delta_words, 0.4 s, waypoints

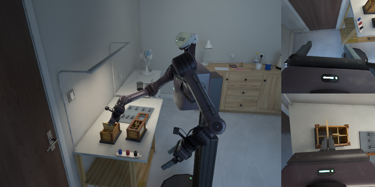R -287 892 1402, -48 81 33, 25 -23 94, 3. L 98 678 745, -66 73 18, 35 8 93, 110. Base. Camera 1055, -2 41 91, 100 4 0

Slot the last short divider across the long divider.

R right 1 down 2 away 11 tipnear 10 tipleft 2 close 3 L away 1 B500500500
